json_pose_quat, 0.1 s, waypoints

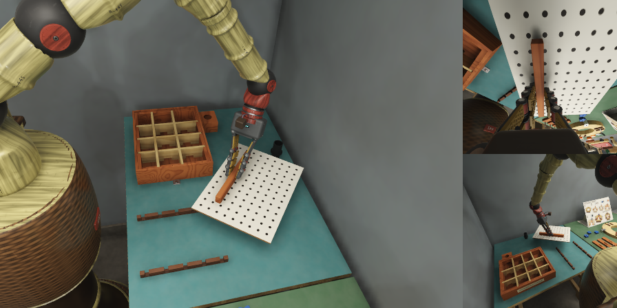R 598 122 1004, -25 -37 -89, 84 -54 -1, 17. Base. Camera 432 -581 1743, 15 72 -68, 99 -14 8
{"arm": {"position": [0.598, 0.122, 1.004], "rotation": [0.107, 0.853, 0.467, -0.204], "gripper": 0.017}, "base": [0.000, 0.000, 0.000]}

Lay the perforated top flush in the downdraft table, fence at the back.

{"arm": {"position": [0.565, 0.189, 1.006], "rotation": [0.036, 0.956, 0.179, -0.228], "gripper": 0.000}}
